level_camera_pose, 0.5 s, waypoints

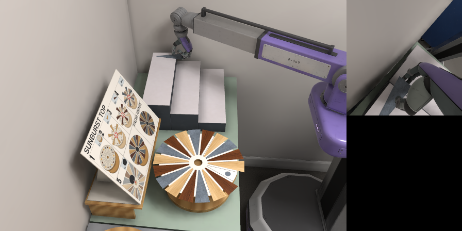R -14 936 1421, -53 84 9, 84 54 -2, 37, tips 15 22 122, 24 74 123, 6 74 123, -8 32 78, -18 32 71. Base. Camera 1109, -3 69 72, 100 4 0
R497734605447584509584554498037t500500500i500500500m500500500r500500500l500500500 B500500500

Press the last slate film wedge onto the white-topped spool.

R497733605447584509584554498027t500504501i500496500m500496500l501500500
